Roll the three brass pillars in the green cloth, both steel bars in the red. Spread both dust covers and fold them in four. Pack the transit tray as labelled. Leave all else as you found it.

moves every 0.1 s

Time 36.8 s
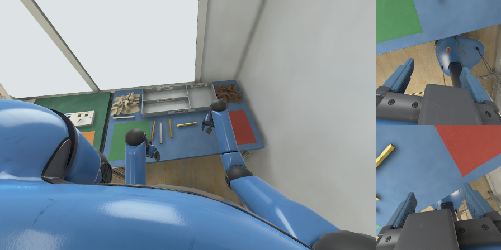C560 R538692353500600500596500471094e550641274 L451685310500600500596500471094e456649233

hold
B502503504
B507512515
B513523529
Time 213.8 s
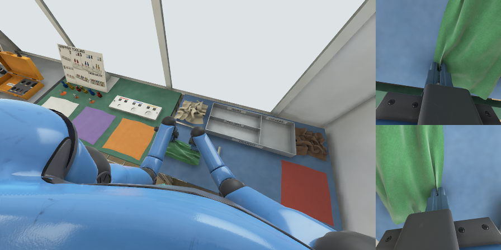C559 R515725335500600500531500595002e544646263 L476725352500600501468501405006e458652275

hold
hold
hold
hold
hold
hold
hold
hold
hold
hold
hold
R501504499
hold
R501503499
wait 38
R501501499 L500499499
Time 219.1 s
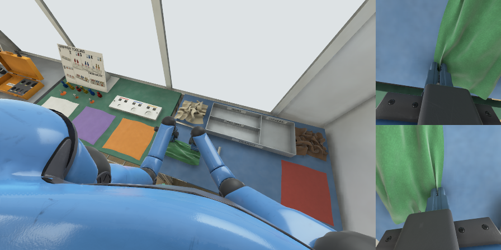C559 R515725335500600500531500595002e544646264 L476725352500600501468501405006e458652275

R501498499 L499497499
R500492499 L499492499
R500486499 L499486498
R500482498 L499482497500500500495
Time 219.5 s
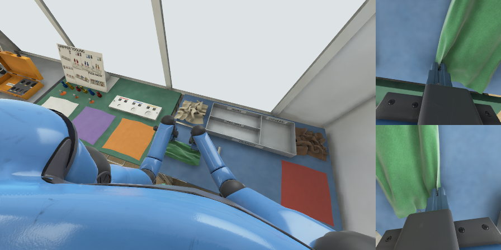C560 R515720334500600499531501595002e544646262 L476720350500600500468501405004e457653273

R499481498 L499480496
R498479497 L498479494
R498479494 L497479492
R497478491 L496479489
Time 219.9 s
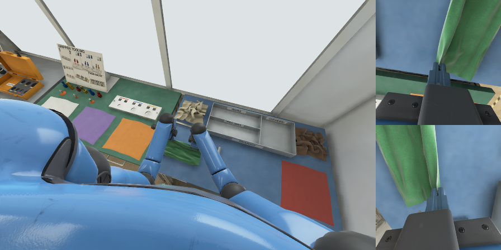C560 R515711332500600500531500595002e545647259 L475711348500600501468501405002e457653270

R496478488 L496478486
R496477487 L495477484
R496478486500500500500 L494477483
R495480485501500500500 L494481482
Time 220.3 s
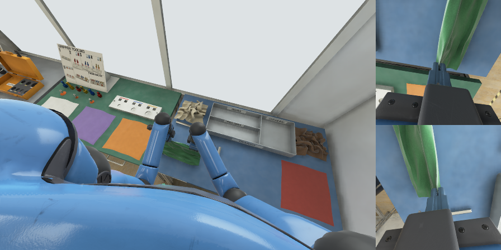C559 R513701327500600500532500595002e546649255 L472701341500600501468501405002e455653264

R494484483501500499500 L494484482500500500500
R493488481502500499500 L494488481502500499500
R493492479502500499500 L493491479503500499500
R493493479503500499500 L492493478503500499500
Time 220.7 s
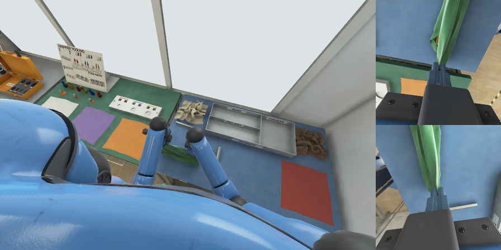C560 R510696318501600504532496595002e547651248 L469696332501600504468504405002e453653254

R493494479503500499500 L493494478503500499500
R494496480502500499500 L494496481
R495497483502500499500 L494497484502500500500
R496498489 L496498489502500500500
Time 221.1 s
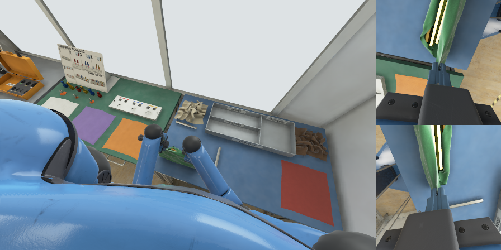C559 R507694310503600508531492595002e549652242 L467694324502600508468508406002e451652244

R497498494501500500500 L498499493
R499499497 L499499497
hold
L500500500
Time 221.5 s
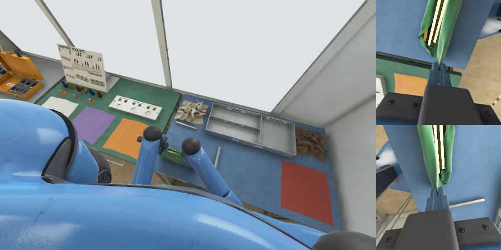C560 R507694309503600508532491594002e550652240 L466694323502600508468508406002e451651241

hold
hold
hold
hold
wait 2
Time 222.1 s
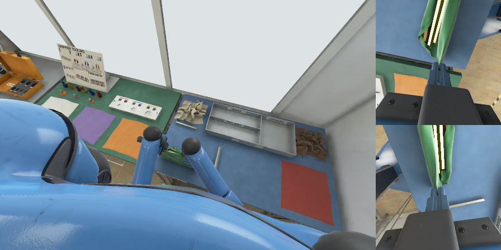C560 R507694309503600508532491594002e550652240 L466694323502600508468508406002e451651241

R499502498 L499501498
R498504495 L498503495
R497506490 L497506490
R496508485 L496509486
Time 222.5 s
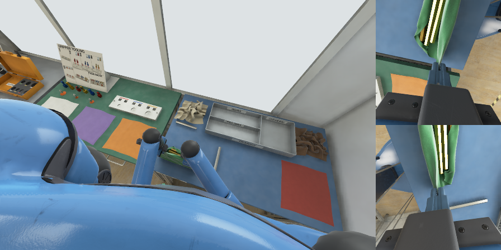C560 R506696306503600508532491595002e550653238 L465696319502600508468508406002e450651238

R494511481 L494511482
R493513480 L493513479
R493515479 L493515478
R493515480 L493516479
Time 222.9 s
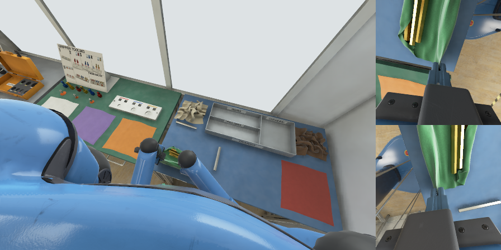C559 R503702297503600508532491594002e553653234 L462702311502600508468508406002e449648228

R496510487 L493516480
L494515482
R500500499 L496510489
hold
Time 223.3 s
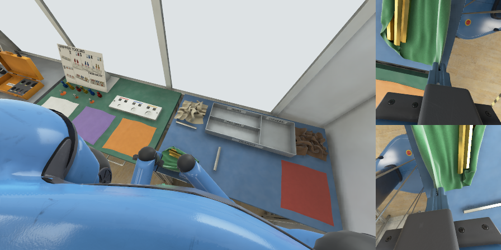C559 R502704295503600508532491594002e555653232 L460707304502600508468508406002e450644221

L500500500
hold
hold
R501494501499500500530 L500494501500500500530
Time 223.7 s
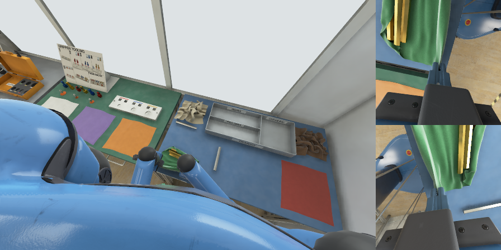C560 R502704295503600508532492595002e555653232 L460707304502600508468508406002e450644220

R501488501498500500500 L500488502498500500500
R502480503497501501500 L500480504497499501500
R503473505496502502500 L500473506496498501500
R505473508496505502500 L501473508495495501500
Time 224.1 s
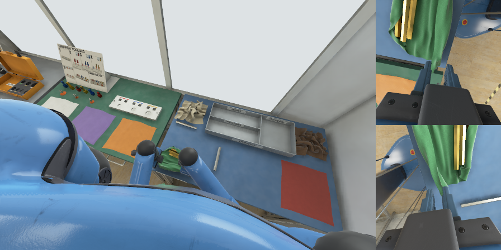C559 R503694297501600503534497594026e553653234 L460697307501600503471504404032e450646224

R506477510496509501500 L502477512496491501500
R506485513497513500500 L503486514497487501500
R506493514499516500500 L504493515499485500500
R506497515500517500500 L504496516500483500500
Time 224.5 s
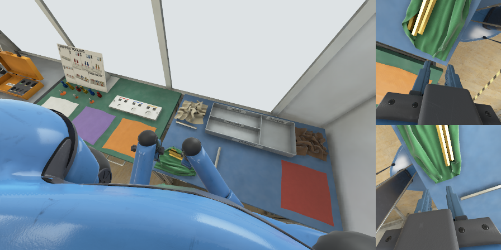C560 R506688302500600500553500585032e550653239 L462692313500600500491500400032e451650234

R507498515500517500500 L504497516500483500500
R507498515500517500500 L504498515499483500500
R507498515500517500500 L504498516500482500500
R507498515500518500500 L505498516500482500500
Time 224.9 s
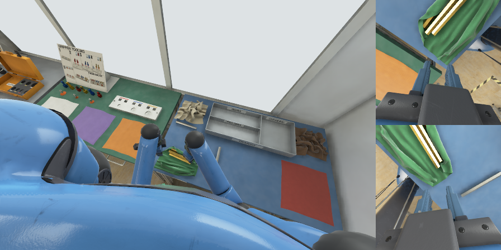C560 R509688309500600500573500568032e549652243 L464691320500600500518500402032e451652242

R507498515500518500500 L505498516500483500500
R507498515500517500500 L504498516500483500500
R506497515501517500500 L504498516500483500500
R506497515501518499500 L504498516500482500500
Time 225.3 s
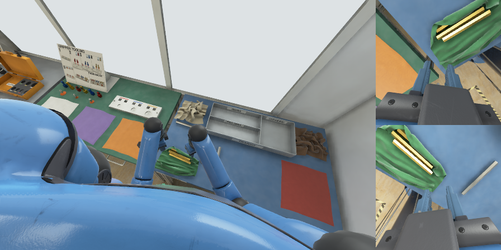C560 R512687316500600500589500546032e548651247 L466690327500600500543500410032e453653250

R507498515500518499500 L504498516500482500500
R507498515500517500500 L504498516500483499500
R507498515500517500500 L504497516500483499500
R507498515500517500500 L504498515500483500500
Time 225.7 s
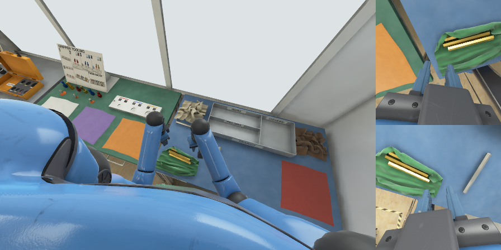C560 R515686323500600500598500520032e547650252 L467689334500600500566499425032e454653258

R507497515500517500500 L504498516501483500500
R507498514500517500500 L504498516501482500500
R507498515501518500500 L504497516500482500500
R506498515501518500500 L504497516500483500500
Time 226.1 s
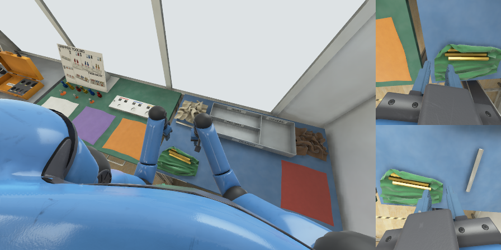C559 R518685329500600500600500493032e546648257 L469688341500600500584500445032e455653265

R506497515500517500500 L504498515500483500500
R506498513500515500500 L504498513500485500500
R505498511500513500500 L503498512500487500500
R504499507500509500500 L502499508500491500500
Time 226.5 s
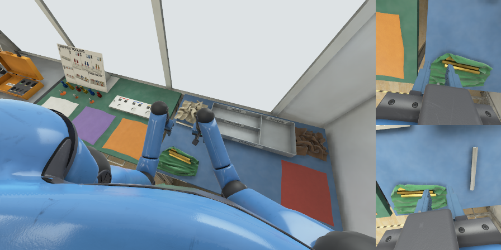C560 R520684335500600500596500472032e546647261 L471688347500600500594500465032e456653271

R503499504500506500500 L502499505500494500500
R501499502 L501499502
hold
hold
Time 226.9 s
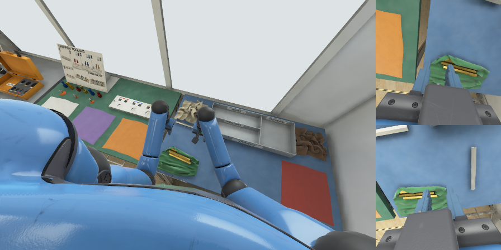C560 R521684335500600500595500468032e546646263 L471687348500600500595500468032e457653273

R498504497 L500503498
R497509493 L500508495
R495517486 L500515491
R493524481 L500521488
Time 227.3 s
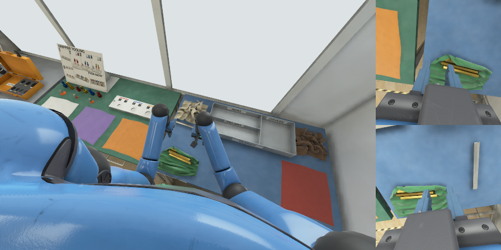C560 R519690331500600500595500468032e546647259 L471692345500600500595500468032e456653270

R491531476501500500500 L500526485
R489534473 L500529483
R490532475 L500528483
R492527479 L500523486501500499500
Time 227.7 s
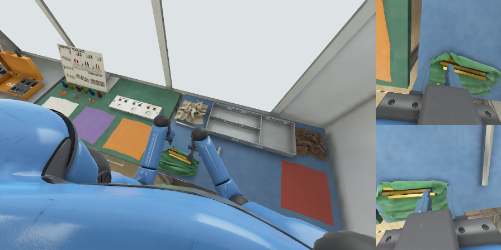C559 R515704321500600500595500468032e548651249 L471705338500600500595500468032e455653262

R494520485 L500516491
R496512491 L500510495500500500500
R498505496 L500505497
hold
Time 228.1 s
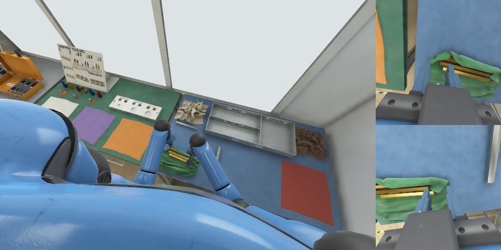C560 R513709317500600500595500468032e549652245 L471709336500600500595500468032e454653258

hold
hold
R500500500500498500500 L500500500500501500497
R500501500500495500500 L500500500500503500497
R500501500500492500500 L499501500500505500500
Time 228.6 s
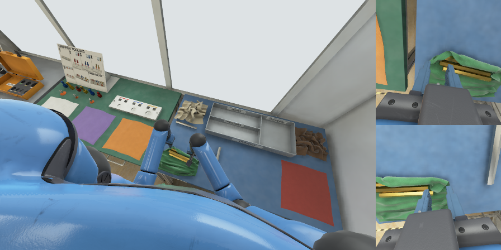C559 R513709317500600500596500473032e549652245 L471709336500600500594500465032e454653258

R500501500500489500500 L499502500500506500500
R500502499500486500500 L498503499500508500500
R500503499500484500500 L498503498500509500500
R500503499500483500500 L498503498500510500500
